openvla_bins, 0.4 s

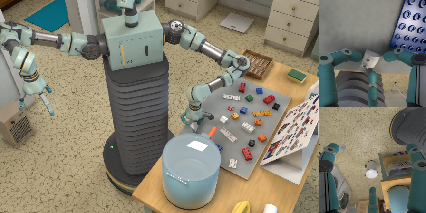R -511 -13 1515, 2 68 73, 96 -21 18, 142, tips 0 -82 147, 71 41 147, -71 41 147. L 174 104 1830, 1 69 73, 6 73 -68, 47, tips 0 32 132, 27 -16 132, -27 -16 132. Base. Camera 1426, -1 -69 -73

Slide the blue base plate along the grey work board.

128 128 128 128 128 128 255 128 128 128 128 128 128 128 128 128 115 138 119 128 128 128 86 128 128 128 128 128 128 128 128 128 128 128 128
